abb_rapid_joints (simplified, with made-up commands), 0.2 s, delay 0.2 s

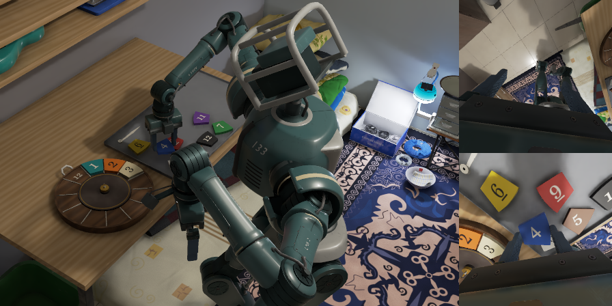R joints 23 97 -51 123 -100 63 107, 290 -416 70, 0 0 -100, -97 -25 0, 57. L joints 123 63 -85 118 -59 111 -118, 329 259 387, 0 0 -100, 0 -100 0, 110. Torso joints 375. Base. Camera 495 1154 1412, -20 -73 -65, -98 21 6
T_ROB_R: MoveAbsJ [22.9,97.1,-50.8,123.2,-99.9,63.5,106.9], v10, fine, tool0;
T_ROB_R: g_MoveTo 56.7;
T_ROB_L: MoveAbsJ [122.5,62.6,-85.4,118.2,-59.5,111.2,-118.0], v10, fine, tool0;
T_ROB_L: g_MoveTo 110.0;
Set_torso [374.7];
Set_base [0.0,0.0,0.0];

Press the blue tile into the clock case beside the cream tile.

T_ROB_R: MoveAbsJ [32.1,69.0,-45.9,118.9,-110.8,88.5,119.1], v600, fine, tool0;
T_ROB_R: g_MoveTo 46.7;
T_ROB_L: MoveAbsJ [122.4,62.7,-85.5,118.2,-59.5,111.1,-118.0], v10, fine, tool0;
